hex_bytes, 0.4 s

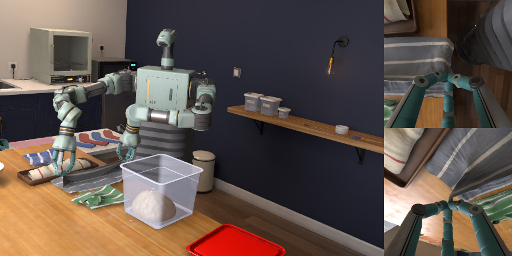R -473 610 1455, -5 95 -31, 91 -8 -41, 0, tips 0 -9 145, 7 5 144, -3 1 142. L -248 612 1673, -17 97 17, 27 -12 95, 0, tips 0 7 144, 8 -3 145, -6 -2 144. Base. Camera 1579, 2 25 97, 100 -9 0

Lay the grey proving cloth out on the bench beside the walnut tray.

7FA8C18A07B87F67F4FFF80080080080080080080080080072579E84C7EB820801FFF800800800800800800800800800800800800
